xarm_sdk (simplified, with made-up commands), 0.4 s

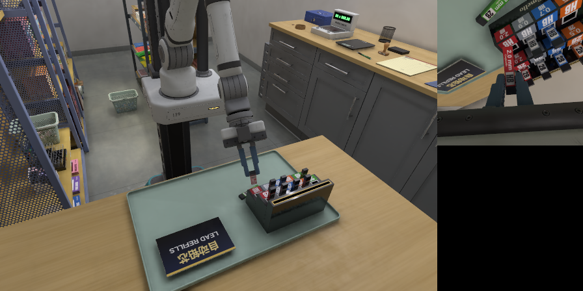R 628 47 989, 68 -2 -73, 28 93 24, 15. Base. Camera 1066 -228 1460, -73 30 -61, 36 93 2
arm.set_servo_cartesian([628.4, 47.2, 989.3, 161.7, 39.9, 151.4])
arm.set_gripper_position(117)
base.move(0.0, 0.0, 0.0)

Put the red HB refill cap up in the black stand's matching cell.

arm.set_servo_cartesian([644.9, 63.5, 986.5, 177.3, 48.6, 179.5])
arm.set_gripper_position(94)
